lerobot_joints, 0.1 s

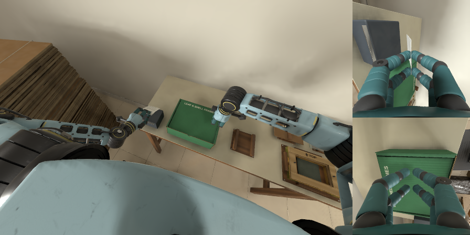R joints 74 33 -94 102 63 -78 -103, 469 -91 186, 18 -1 -98, -98 7 -18, 4, tips 19 -10 131, 19 10 131, -19 10 131, -19 -10 131. L joints -6 83 -55 132 -44 -52 -67, 394 289 178, 88 -4 -47, 47 -2 88, 0, tips 19 5 131, 19 -7 130, -19 -6 130, -19 6 130. Torso joints 865. Base. Camera 116 22 728, 48 15 -87, 31 -95 0
{"right_j1.pos": 73.5, "right_j2.pos": 33.2, "right_j3.pos": -94.0, "right_j4.pos": 102.4, "right_j5.pos": 63.3, "right_j6.pos": -77.9, "right_j7.pos": -103.0, "right_grip.pos": 4, "right_thumb_x.pos": 18.5, "right_thumb_y.pos": -10.1, "right_thumb_z.pos": 131.3, "right_index_x.pos": 18.6, "right_index_y.pos": 10.2, "right_index_z.pos": 131.2, "right_middle_x.pos": -18.6, "right_middle_y.pos": 10.4, "right_middle_z.pos": 131.1, "right_ring_x.pos": -18.6, "right_ring_y.pos": -10.2, "right_ring_z.pos": 131.0, "left_j1.pos": -6.3, "left_j2.pos": 82.5, "left_j3.pos": -55.4, "left_j4.pos": 132.2, "left_j5.pos": -44.2, "left_j6.pos": -52.2, "left_j7.pos": -67.2, "left_grip.pos": 0, "left_thumb_x.pos": 18.6, "left_thumb_y.pos": 5.2, "left_thumb_z.pos": 130.6, "left_index_x.pos": 18.6, "left_index_y.pos": -6.6, "left_index_z.pos": 130.1, "left_middle_x.pos": -18.6, "left_middle_y.pos": -5.6, "left_middle_z.pos": 129.8, "left_ring_x.pos": -18.6, "left_ring_y.pos": 6.3, "left_ring_z.pos": 130.4, "t1.pos": 864.8, "forward.pos": 0.0, "left.pos": 0.0, "turn_left.pos": 0.0}

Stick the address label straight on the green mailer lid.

{"right_j1.pos": 73.8, "right_j2.pos": 29.9, "right_j3.pos": -93.4, "right_j4.pos": 97.3, "right_j5.pos": 64.3, "right_j6.pos": -77.7, "right_j7.pos": -104.9, "right_grip.pos": 4, "right_thumb_x.pos": 18.5, "right_thumb_y.pos": -10.1, "right_thumb_z.pos": 131.5, "right_index_x.pos": 18.6, "right_index_y.pos": 10.6, "right_index_z.pos": 131.5, "right_middle_x.pos": -18.6, "right_middle_y.pos": 10.8, "right_middle_z.pos": 131.2, "right_ring_x.pos": -18.6, "right_ring_y.pos": -10.4, "right_ring_z.pos": 131.4, "left_j1.pos": -1.4, "left_j2.pos": 70.1, "left_j3.pos": -55.2, "left_j4.pos": 133.4, "left_j5.pos": -35.4, "left_j6.pos": -56.0, "left_j7.pos": -84.3, "left_grip.pos": 0, "left_thumb_x.pos": 18.6, "left_thumb_y.pos": -2.9, "left_thumb_z.pos": 126.4, "left_index_x.pos": 18.6, "left_index_y.pos": 3.9, "left_index_z.pos": 125.1, "left_middle_x.pos": -18.6, "left_middle_y.pos": 5.0, "left_middle_z.pos": 124.3, "left_ring_x.pos": -18.6, "left_ring_y.pos": -5.5, "left_ring_z.pos": 124.5, "t1.pos": 864.7, "forward.pos": 0.1, "left.pos": -0.2, "turn_left.pos": 0.0}
